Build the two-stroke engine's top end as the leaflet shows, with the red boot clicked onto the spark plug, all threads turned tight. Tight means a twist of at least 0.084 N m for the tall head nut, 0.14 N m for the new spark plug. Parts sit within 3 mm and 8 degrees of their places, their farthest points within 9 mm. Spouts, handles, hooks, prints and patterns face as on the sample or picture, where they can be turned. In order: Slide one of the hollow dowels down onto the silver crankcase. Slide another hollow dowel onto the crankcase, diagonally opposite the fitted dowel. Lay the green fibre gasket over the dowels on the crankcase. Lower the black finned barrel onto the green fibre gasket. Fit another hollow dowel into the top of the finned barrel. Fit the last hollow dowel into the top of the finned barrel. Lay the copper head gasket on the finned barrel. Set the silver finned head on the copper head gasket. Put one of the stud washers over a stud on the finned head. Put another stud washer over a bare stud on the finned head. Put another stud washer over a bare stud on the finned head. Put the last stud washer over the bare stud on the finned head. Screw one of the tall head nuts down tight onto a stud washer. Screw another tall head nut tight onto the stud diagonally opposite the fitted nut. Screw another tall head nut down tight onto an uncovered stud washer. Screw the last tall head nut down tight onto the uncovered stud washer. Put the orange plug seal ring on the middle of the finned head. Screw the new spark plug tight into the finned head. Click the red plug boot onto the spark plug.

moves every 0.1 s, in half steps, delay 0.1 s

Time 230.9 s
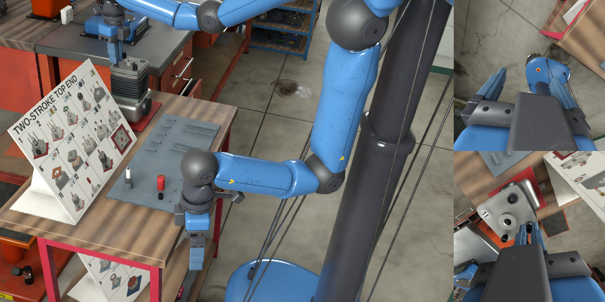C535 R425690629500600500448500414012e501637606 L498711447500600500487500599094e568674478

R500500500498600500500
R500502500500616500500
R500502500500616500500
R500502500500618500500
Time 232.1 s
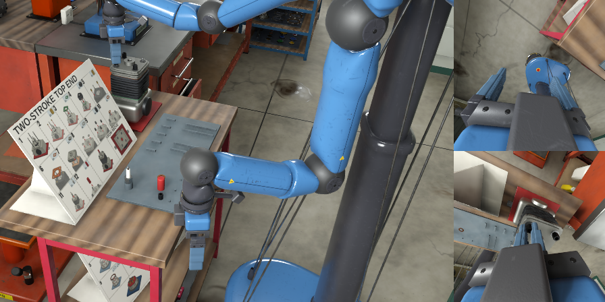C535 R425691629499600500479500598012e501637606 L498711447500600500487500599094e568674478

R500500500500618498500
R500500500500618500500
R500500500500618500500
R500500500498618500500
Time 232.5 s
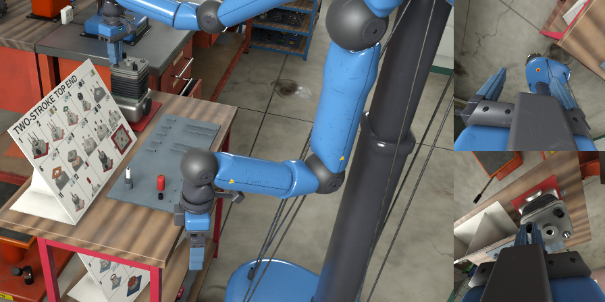C535 R425691629500600500563500578012e501637606 L498711447500600500487500599094e568674478

R500500500498618500500
R500500500500618500500
R500500500500618500500
R500500500500618500500
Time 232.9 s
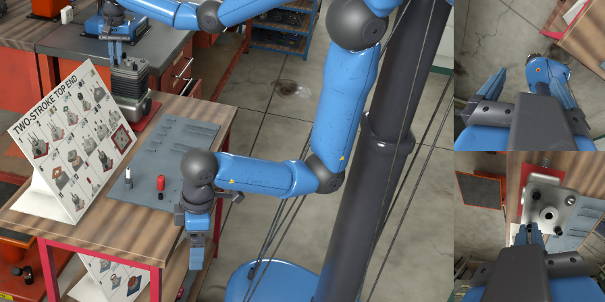C535 R425691629500600500600500500012e501637606 L498711447500600500487500599094e568674478

R500500500500618498500
R500500500500618498500
R500500500500618500500
R500500500500618500500
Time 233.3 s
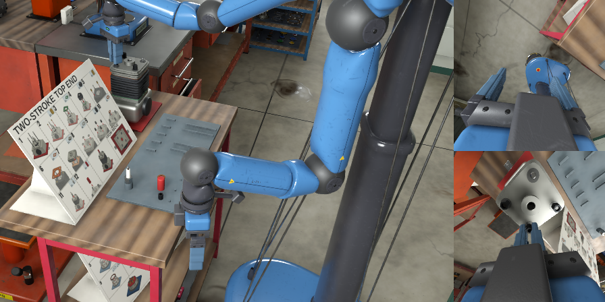C535 R425691629500600500562500422012e501637606 L498711447500600500487500599094e568674478

R500500500500612500510
R500500500500570500507
hold
hold
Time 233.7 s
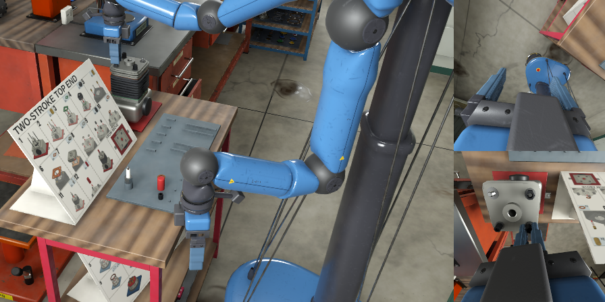C535 R425691629500600500493500400016e501637606 L498711447500600500487500599094e568674478

R500500500500492500500
R500500500500452500500
R502500500500408500500
R502500500500388500500
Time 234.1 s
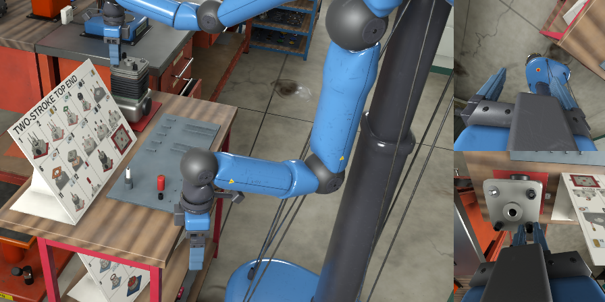C535 R424691629500600500507500400019e501637606 L498711447500600500487500599094e568674478

R500500500500386500500
R500498500500386502500
R500498500500386502500
R502500500500386500500
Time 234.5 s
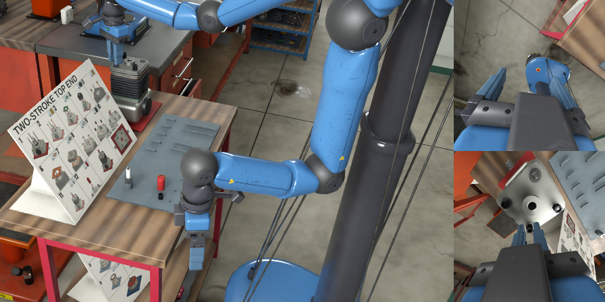C535 R425691629500600500580500440019e501637606 L498711447500600500487500599094e568674478

R500500500500384500500
R500500500500384500500
R500498500500386500500
R500498500500386500500
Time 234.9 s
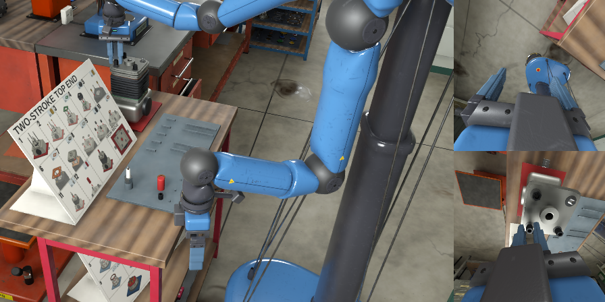C535 R425691629500600500597500522019e501637606 L498711447500600500487500599094e568674478

R500500500500384500500
R502500500500384500500
R502500500500386502500
R500500500500386502500
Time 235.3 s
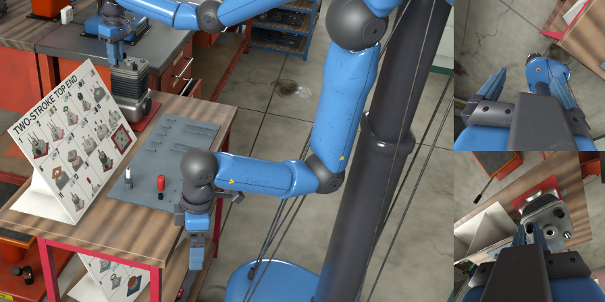C535 R425691629500600500545500589019e501637606 L498711447500600500487500599094e568674478

R500498500500386500500
R500498500500386500500
R500500500500386500500
R500500500500384500500
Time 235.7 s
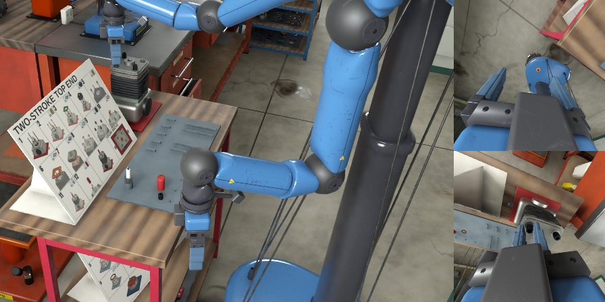C535 R425691629500600499461501592019e501637606 L498711447500600500487500599094e568674478

R500498500500384502500
R502500500500386502500
R502500500500386500500
R500498500502386500500
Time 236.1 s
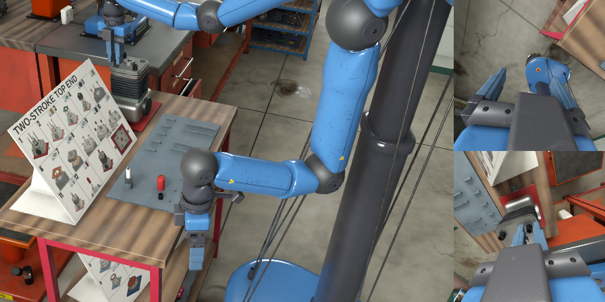C535 R425691629500600499404500529019e501637606 L498711447500600500487500599094e568674478

R500498500500394502481
R500500500500434500500
R500500500500476500500
hold
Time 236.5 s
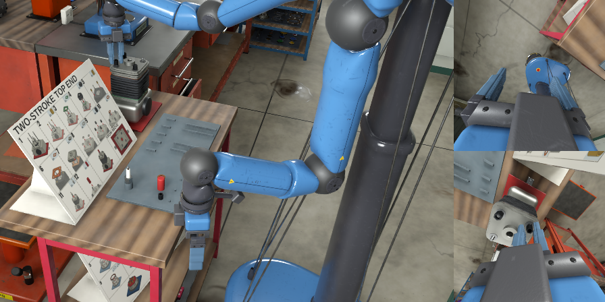C535 R425691629500600500409500459019e501637606 L498711447500600500487500599094e568674478

hold
hold
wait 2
R500500500500548500500
R500500500500598500500
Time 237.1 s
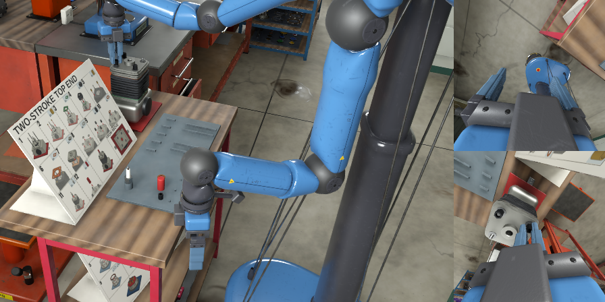C535 R425691629500600500409500458012e501637606 L498711447500600500487500599094e568674478

R500500500500614500500
R500500500500614500500
R500500500500614500500
R500500500500616500500
